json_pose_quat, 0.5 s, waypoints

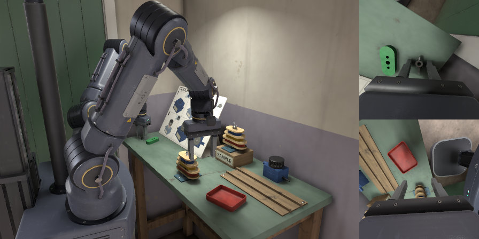R 406 -85 158, 1 0 -100, -100 4 -1, 64. L 331 547 15, 0 0 -100, -54 84 0, 41. Base. Camera 68 -819 528, 32 90 -29, 94 -34 -2
{"right": {"position": [0.406, -0.085, 0.158], "rotation": [0.004, -0.691, 0.723, 0.000], "gripper": 0.064}, "left": {"position": [0.331, 0.547, 0.015], "rotation": [0.000, -0.282, 0.959, -0.001], "gripper": 0.041}, "base": [0.000, 0.000, 0.000]}

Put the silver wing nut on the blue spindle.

{"right": {"position": [0.402, -0.196, 0.153], "rotation": [0.001, -0.629, 0.777, 0.003]}, "left": {"gripper": 0.001}}
